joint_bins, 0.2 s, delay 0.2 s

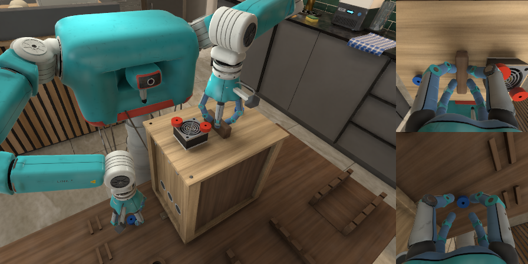R joints 69 49 -80 110 74 -77 -123, 408 -180 15, 0 0 -100, -95 -32 0, 42, tips 0 -28 123, 27 0 123, 0 28 123, -27 0 123. L joints 120 42 -90 91 -59 86 26, 437 73 310, -1 2 -100, 73 -68 -2, 27, tips 0 19 121, 21 0 122, 0 -21 122, -20 0 122. Torso joints 376. Base. Camera 769 -221 650, -61 43 -66, 52 85 7

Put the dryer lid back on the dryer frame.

128 128 128 128 128 128 128 85 128 128 128 128 128 128 128 128 128 128 128 128 127 128 128 129 127 127 128 25 128 128 129 128 128 128 129 128 128 128 128 129 128 128 128 128
